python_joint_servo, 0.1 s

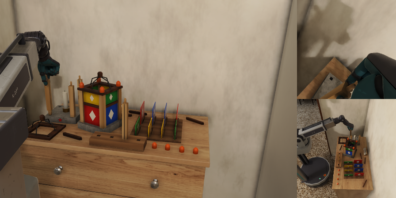R joints -2 105 102 -6 -68 11, 725 24 1143, 1 1 -100, 99 -15 1, 0, tips 16 33 122, 16 63 122, 7 33 70, -8 28 64, -17 31 56. Torso joints 693. Base. Camera -509 -372 1492, 94 -5 -33, -4 -100 3
arm.servo_j([-0.038, 1.830, 0.102, -0.106, -1.188, 0.196])
arm.gripper.move(0.000)
arm.move_thumb(0.016, 0.033, 0.122)
arm.move_index(0.016, 0.063, 0.122)
arm.move_middle(0.007, 0.033, 0.070)
arm.move_ring(-0.008, 0.028, 0.064)
arm.move_little(-0.017, 0.031, 0.056)
torso.move(0.693)
base.move(0.000, 0.000, 0.000)

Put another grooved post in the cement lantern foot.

arm.servo_j([-0.038, 1.823, 0.100, -0.107, -1.181, 0.196])
arm.move_thumb(0.018, 0.046, 0.118)
arm.move_index(0.018, 0.050, 0.119)
arm.move_middle(0.007, 0.032, 0.070)
arm.move_ring(-0.008, 0.029, 0.063)
arm.move_little(-0.016, 0.031, 0.058)
